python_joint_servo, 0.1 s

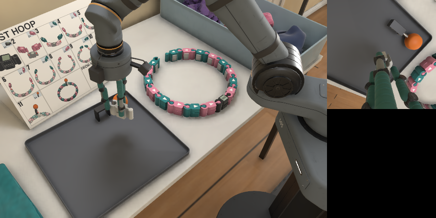R joints 20 -7 35 96 -15 57 -57, 590 -147 130, 0 0 -100, 47 -88 0, 41. Torso joints 741. Base. Camera 493 463 766, -4 -68 -73, -100 3 3
arm.servo_j([0.352, -0.114, 0.616, 1.673, -0.266, 0.995, -0.988])
arm.gripper.move(0.041)
torso.move(0.741)
base.move(0.000, 0.000, 0.000)

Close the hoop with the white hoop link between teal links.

arm.servo_j([0.405, -0.031, 0.601, 1.702, -0.261, 0.978, -0.821])
arm.gripper.move(0.029)
